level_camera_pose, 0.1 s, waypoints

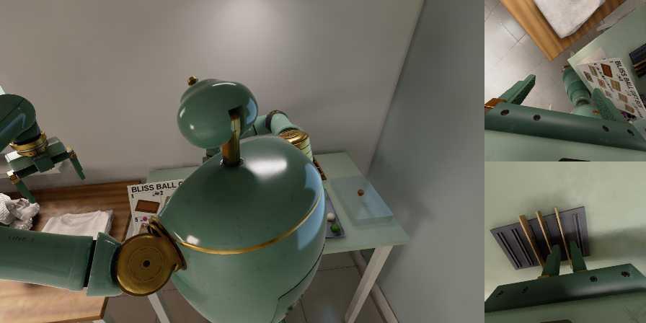R -148 829 957, 1 100 0, 99 -1 11, 20. L -503 458 516, 0 100 0, 69 0 72, 110. Base. Camera 891, -2 61 79, 100 3 0
R463707489501600500599499511020 L374614379500600500569500572110 B500500500

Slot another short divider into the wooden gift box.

R463713489
